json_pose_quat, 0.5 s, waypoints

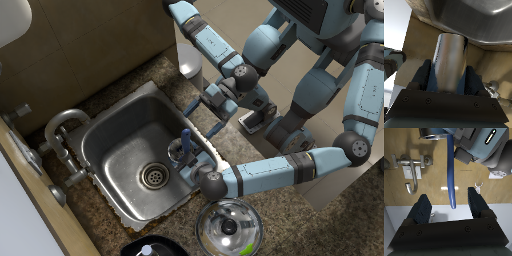R 688 210 1175, 97 7 -25, -12 97 -20, 75. L 739 192 1029, -6 -92 -40, 98 2 -21, 64. Camera 1014 677 2151, -27 -42 -87, -79 61 -5
{"right": {"position": [0.688, 0.210, 1.175], "rotation": [0.612, -0.108, 0.783, -0.042], "gripper": 0.075}, "left": {"position": [0.739, 0.192, 1.029], "rotation": [0.328, 0.541, 0.636, -0.442], "gripper": 0.064}}

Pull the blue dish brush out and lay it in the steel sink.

{"right": {"position": [0.688, 0.210, 1.128], "rotation": [0.612, -0.107, 0.783, -0.041]}, "left": {"position": [0.739, 0.192, 0.983], "gripper": 0.054}}
